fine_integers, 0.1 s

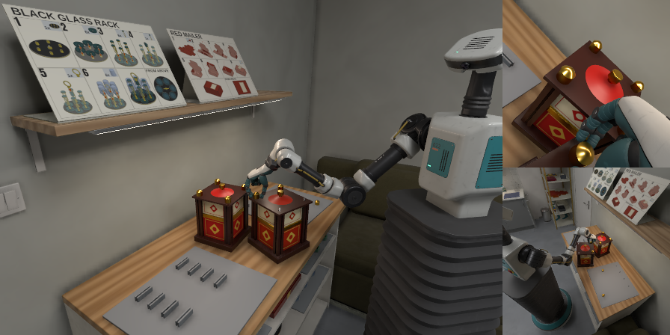R 589 -312 237, 0 0 -100, 89 -46 0, 28, tips 15 25 124, 24 68 125, 6 68 125, -10 40 63, -21 39 58. Base. Camera 775 729 724, -15 -93 -33, -99 15 0
58862,-31242,23700,-26859,-16231,26,2807,1531,2531,12408,2395,6836,12519,645,6839,12534,-990,4023,6306,-2115,3878,5808,0,0,0

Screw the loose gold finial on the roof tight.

58937,-31239,23681,-21905,-22414,-1,2801,1544,2521,12410,2394,6821,12517,648,6849,12535,-990,4022,6504,-2104,3911,5975,4,-3,2
